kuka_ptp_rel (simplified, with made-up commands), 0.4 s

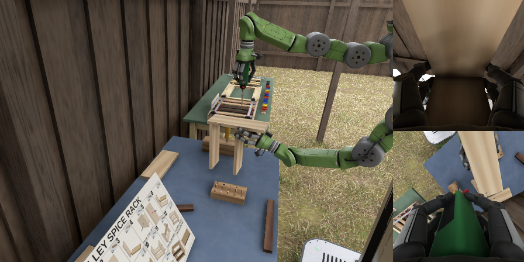R joints -21 76 15 20 122 144 75, 673 23 464, 0 -1 -100, 36 93 -1, 18, tips 20 -16 145, 18 18 145, -18 18 145, -18 -18 145. L joints -13 -10 19 61 8 51 -125, 617 140 270, 93 4 36, -5 100 0, 92, tips 19 55 146, 18 -54 146, -18 -54 146, -18 54 147. Torso joints 840. Base. Camera 283 1239 790, 42 -80 -43, -88 -48 3

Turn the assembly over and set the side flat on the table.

R: PTP_REL {A1 9.01, A2 -5.66, A3 6.09, A4 1.62, A5 -0.07, A6 0.91, A7 -0.86}
R: GRIP(2.9)
L: PTP_REL {A1 7.79, A2 -0.43, A3 3.89, A4 3.67, A5 4.23, A6 -7.84, A7 -0.38}
L: GRIP(77.5)
